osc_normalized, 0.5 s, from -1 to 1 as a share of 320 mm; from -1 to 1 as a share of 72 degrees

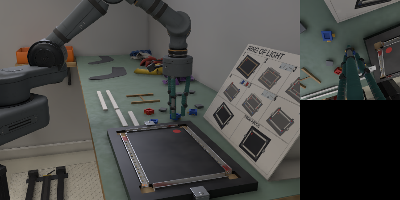R 468 -347 30, 1 0 -100, -42 -91 0, 33. Base. Camera -425 -749 381, 83 47 -30, 50 -87 0

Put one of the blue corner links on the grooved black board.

[-0.186, -0.057, 0.146, -0.001, 0.012, 0.101, 0.63, 0.000, 0.000, 0.000]
